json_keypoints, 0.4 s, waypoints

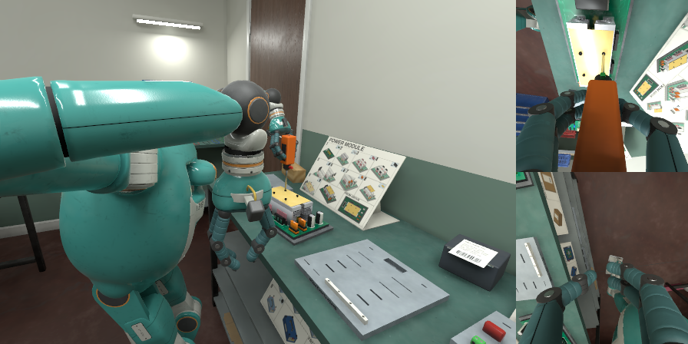R 270 -397 221, 0 1 -100, -97 -25 0, 14, tips 0 -16 145, 12 14 146, -12 15 146. L 452 180 244, 24 -43 -87, 87 49 -1, 35, tips 0 26 145, 12 -27 146, -12 -26 146. Base. Camera 261 -755 482, 8 95 -31, 100 -8 2
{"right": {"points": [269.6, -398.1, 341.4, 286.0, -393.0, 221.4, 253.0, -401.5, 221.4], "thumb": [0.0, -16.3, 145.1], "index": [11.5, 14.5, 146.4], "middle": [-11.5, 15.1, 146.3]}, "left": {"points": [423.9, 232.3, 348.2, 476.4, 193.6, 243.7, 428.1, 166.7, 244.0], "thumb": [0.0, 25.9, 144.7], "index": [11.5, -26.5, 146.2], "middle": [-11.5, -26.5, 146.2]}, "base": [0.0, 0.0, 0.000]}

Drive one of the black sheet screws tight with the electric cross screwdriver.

{"right": {"points": [270.6, -397.8, 341.4, 286.8, -392.7, 221.4, 253.9, -401.1, 221.4], "thumb": [0.0, -15.7, 145.2], "index": [11.5, 13.7, 146.2], "middle": [-11.5, 15.2, 146.2]}, "left": {"points": [425.1, 232.9, 337.9, 469.9, 191.4, 232.7, 434.7, 171.9, 233.1], "thumb": [0.0, -3.7, 132.0], "index": [11.5, -1.4, 137.5], "middle": [-11.5, -1.5, 137.5]}}
